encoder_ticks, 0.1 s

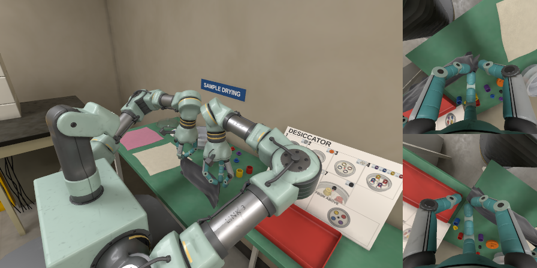R joints 116 18 -85 104 -113 135 128, 396 -65 180, -1 -17 -98, 0 98 -17, 13, tips 0 -27 147, 11 4 143, -4 -1 142. L joints 116 29 -85 111 -116 139 122, 396 139 180, 0 18 -98, 0 98 18, 14, tips 0 26 147, 9 -3 142, -8 -2 142. Torso joints 246. Base. Camera -8 -423 616, 60 67 -44, 76 -65 3
3370,2248,1083,3228,763,3582,3510,13,0,-27,147,11,4,143,-4,-1,142,3369,2378,1086,3306,725,3626,3431,14,0,26,147,9,-3,142,-8,-2,142,246,0,0,2048

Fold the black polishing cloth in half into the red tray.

3370,2248,1083,3228,763,3582,3510,0,0,-27,147,5,3,140,4,-2,138,3369,2377,1086,3306,725,3627,3431,0,0,26,147,2,-1,139,-1,-1,139,246,0,-9,2048
